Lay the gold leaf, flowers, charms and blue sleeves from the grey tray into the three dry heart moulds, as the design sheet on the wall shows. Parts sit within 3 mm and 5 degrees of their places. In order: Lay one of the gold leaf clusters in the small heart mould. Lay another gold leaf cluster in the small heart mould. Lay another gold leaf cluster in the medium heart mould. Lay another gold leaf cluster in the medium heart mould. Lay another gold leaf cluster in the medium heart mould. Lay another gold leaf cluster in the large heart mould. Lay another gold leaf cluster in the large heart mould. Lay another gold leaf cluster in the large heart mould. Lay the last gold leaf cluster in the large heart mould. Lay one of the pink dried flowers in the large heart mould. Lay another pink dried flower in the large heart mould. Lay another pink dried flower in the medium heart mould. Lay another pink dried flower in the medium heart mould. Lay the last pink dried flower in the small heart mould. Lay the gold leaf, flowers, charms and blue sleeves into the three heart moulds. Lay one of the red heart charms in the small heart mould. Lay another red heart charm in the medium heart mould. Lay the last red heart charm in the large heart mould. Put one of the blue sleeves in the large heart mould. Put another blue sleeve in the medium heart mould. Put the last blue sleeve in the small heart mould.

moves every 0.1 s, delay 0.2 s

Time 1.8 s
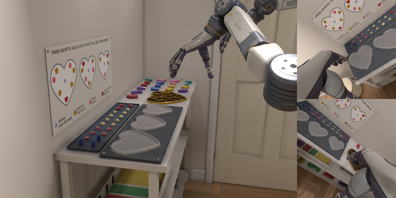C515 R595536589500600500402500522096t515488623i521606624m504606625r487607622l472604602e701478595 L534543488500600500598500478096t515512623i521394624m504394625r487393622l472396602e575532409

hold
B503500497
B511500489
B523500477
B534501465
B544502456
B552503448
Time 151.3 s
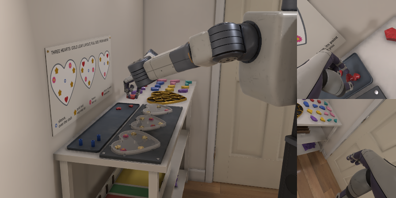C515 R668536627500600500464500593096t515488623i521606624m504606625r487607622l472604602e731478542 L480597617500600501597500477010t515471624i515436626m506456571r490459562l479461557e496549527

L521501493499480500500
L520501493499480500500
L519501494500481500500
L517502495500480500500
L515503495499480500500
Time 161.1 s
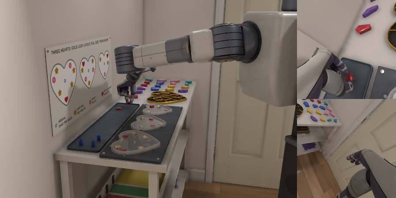C515 R667536627500600500464500593096t515488623i521606624m504606625r487607622l472604602e731478542 L474603616500600500556500417010t515471624i515437626m507456571r490459563l479461557e482536515

L498501499500519500500
L499501499500520500500
L500500499500518500500
L500501499500514500500
L499500500501509500500
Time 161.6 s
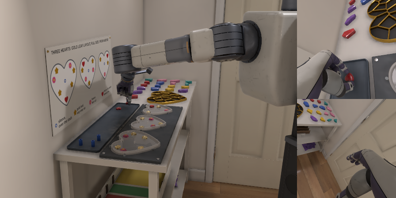C515 R667536627500600500464500593096t515488623i521606624m504606625r487607622l472604602e731478542 L474604615500600500524500403010t515472624i515437626m507456570r490459563l479460556e480535512

hold
hold
hold
L500506499
L501510499499500500500
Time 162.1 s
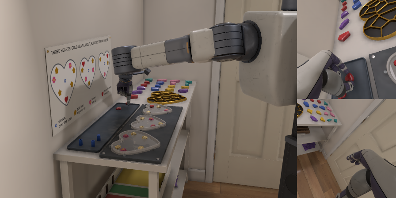C515 R667536627500600500464500593096t515488623i521606624m504606625r487607622l472604602e731478542 L473604615500600501513501401010t515472624i515437626m507456570r490459562l479460556e480536511

L501511500
L500507501
L500505500
Lt500498500i500502499
Lt500499500i500501500
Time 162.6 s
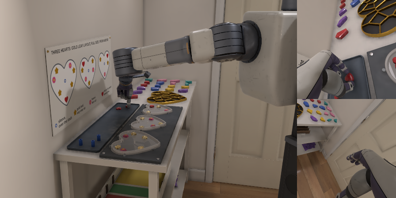C515 R667536627500600500464500593096t515488623i521606624m504606625r487607622l472604602e731478542 L473608615500600500513500401010t515472624i515437626m507456570r490459562l479460556e481538512

Lt500501500i500499500
Lt500502500i500497500
hold
hold
Lt500499500i499498500m500500502r500500501l500500501
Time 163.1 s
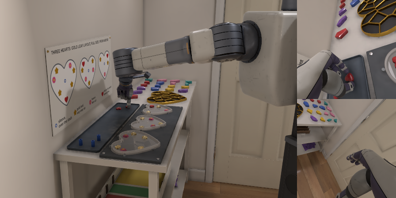C515 R668536627500600500464500593096t515488623i521606624m504606625r487607622l472604602e731477542 L474608615500600500513500401013t515473624i515436626m507456570r490459562l479460556e481538512

L500496500i500499500r500500502l500500502
L500493500m500500502
L500492500500499500500m500500502r500500502
L500494500500497500500t500504500i500496500l500501501e498493500
L500495500500491500500r500501501
L500496500500485500500t500504500r500501501
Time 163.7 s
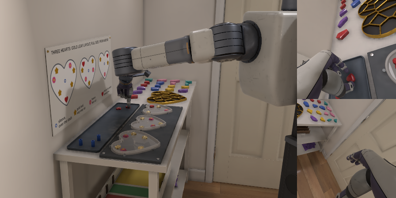C515 R668536627500600500464500593096t515488623i521606624m504606625r487607622l472604602e731478542 L474606615500600500513500401013t515473624i515434626m507456572r490459564l478460558e481537512

L500497500500482500500
L500496500500481500500
L500496500500480500500
L500496500500480500500
L500497500500480500500
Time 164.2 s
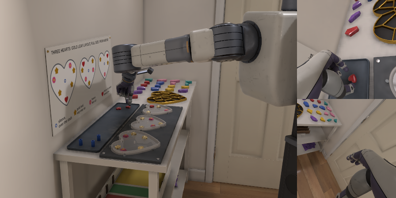C515 R668536627500600500464500593096t515488623i521606624m504606625r487607622l472604602e731478542 L473604615500600500538500408019t515477624i515430626m507456574r490460566l478461559e480535512

L500497500500480500500
L500498500500480500500e505498510
L500498500500480500500
L500498499500480500500
L499498498500481500500
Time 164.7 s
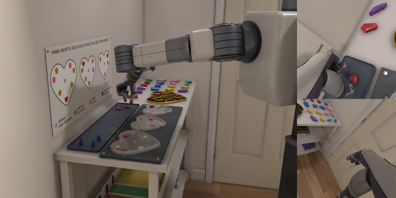C515 R667536627500600500464500593096t515488623i521606624m504606625r487607622l472604602e731478542 L473602615500600500569500428019t515477624i515430626m507456574r490460566l478461559e482535515

L499499499499481500500
L499500499499481500500
L500500499500480500500
L499500498500481500500
L499500499499485500500
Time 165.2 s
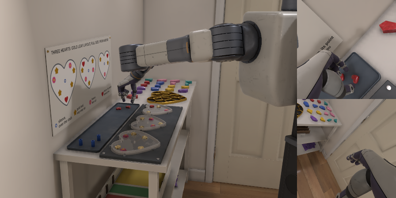C515 R667536626500600500464500593096t515488623i521606624m504606625r487607622l472604602e731478542 L473601614501600500590499457019t515477624i515430626m507456574r490460566l478461559e486536522

L500501499499489500500e507498510
L500501499500494501500
L500500500500498501500
hold
hold
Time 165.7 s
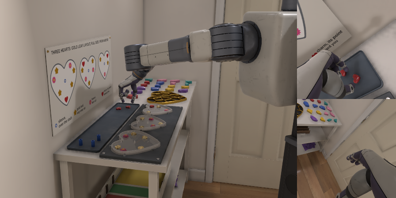C515 R668536627500600500464500593096t515488623i521606624m504606625r487607622l472604602e731478542 L473602613500600500598500480019t515477624i515430626m507456574r490460566l478461559e489536527

L500506503500501499500
L501513506500502499500
L501516505500502499500
L501513503
L500510500500501500500
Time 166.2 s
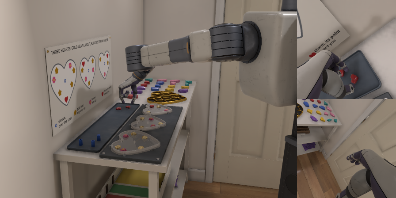C515 R668536626500600500464500593096t515488623i521606624m504606625r487607622l472604602e731478542 L473604615501600500598499479019t515477624i515430626m507456574r490460566l478461559e491537528

L500506500
hold
L500501500
Lt500494500i500506500
hold
